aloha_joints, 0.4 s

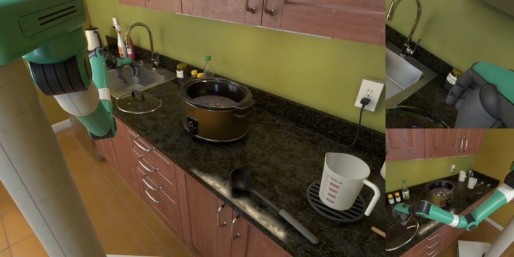R joints -17 33 93 -37 -81 42, 819 101 177, 32 -10 -94, 79 -52 32, 50, tips 21 23 153, 30 93 155, 6 93 154. Camera -511 -383 718, 83 10 -55, 8 -100 -6
[-0.300, 0.568, 1.616, -0.646, -1.416, 0.739, 0.42, 0.021, 0.023, 0.153, 0.030, 0.093, 0.155, 0.006, 0.093, 0.154]

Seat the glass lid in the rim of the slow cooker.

[-0.288, 0.550, 1.545, -0.648, -1.337, 0.789, 0.28, 0.021, 0.032, 0.153, 0.030, 0.083, 0.155, 0.006, 0.084, 0.154]
